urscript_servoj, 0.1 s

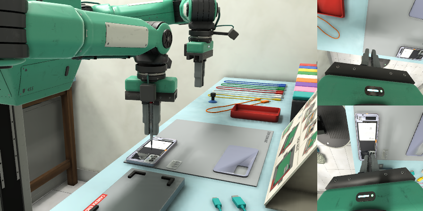R joints 94 32 -97 115 -89 84 160, 492 -83 72, 0 0 -100, 98 21 0, 8. L joints 100 47 -94 114 97 -90 66, 521 199 132, -1 0 -100, -1 -100 0, 8. Torso joints 536. Base. Camera 807 -786 337, -38 89 -26, 92 39 0
servoj([1.6469, 0.5621, -1.6899, 2.0015, -1.5485, 1.4690, 2.7981]) # right
rq_move(235) # right
servoj([1.7423, 0.8222, -1.6477, 1.9912, 1.6979, -1.5716, 1.1528]) # left
rq_move(236) # left
set_torso([0.536])
set_base([0.000, 0.000, 0.0000])

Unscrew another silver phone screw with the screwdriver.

servoj([1.5498, 0.5662, -1.5872, 2.0008, -1.6012, 1.5501, 2.8071]) # right
rq_move(255) # right
servoj([1.7300, 0.8230, -1.6394, 1.9923, 1.6902, -1.5744, 1.1540]) # left
rq_move(234) # left
set_torso([0.538])
set_base([0.000, 0.000, 0.0003])
